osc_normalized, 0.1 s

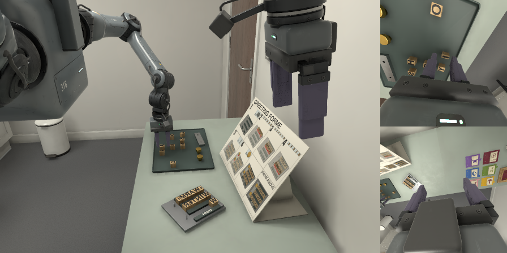R 512 -358 533, 15 -1 -99, -1 -100 1, 94. L 277 376 69, 0 0 -100, -99 -11 0, 34. Base. Camera 348 -714 697, 4 89 -45, 100 -6 -2

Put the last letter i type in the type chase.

[0.000, 0.000, 0.000, 0.000, 0.000, 0.000, -1.00, -0.019, 0.031, -0.031, 0.003, 0.000, -0.043, 0.28, 0.000, 0.000, 0.000]
